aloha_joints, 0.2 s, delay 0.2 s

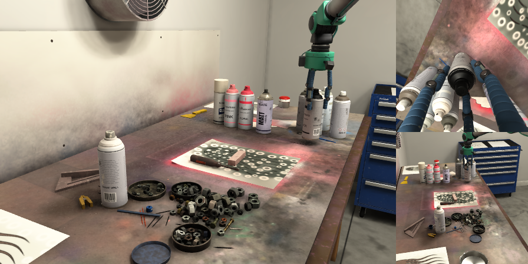R joints 13 62 13 38 0 67 -46, 1011 -236 156, 1 0 -100, -53 85 -1, 64. Torso joints 279. Camera -89 529 433, 92 -26 -29, -27 -96 1
[0.235, 1.074, 0.224, 0.671, -0.003, 1.164, -0.795, 0.50, 0.279]

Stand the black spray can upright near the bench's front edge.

[0.240, 0.812, 0.383, 0.957, -0.003, 0.989, -0.800, 0.41, 0.279]
